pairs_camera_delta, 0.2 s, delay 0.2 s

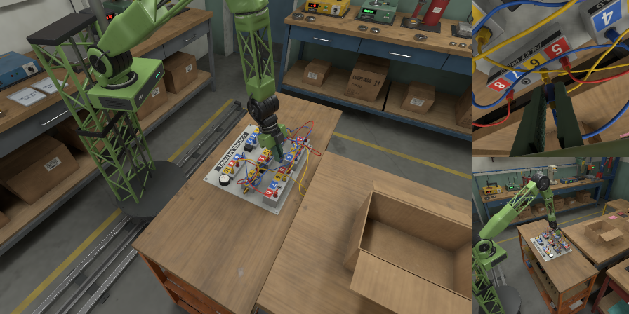R 180 13 1014, 34 82 46, 74 -53 41, 13. Base. Camera 883, 0 -68 -73

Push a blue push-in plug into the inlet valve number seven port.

position x=-2 y=+79 z=-21 rotation rx=-7.5 ry=+1.9 rz=-2.0 grip=-13 | base forward=+0 left=+0 turn_left=+0.0
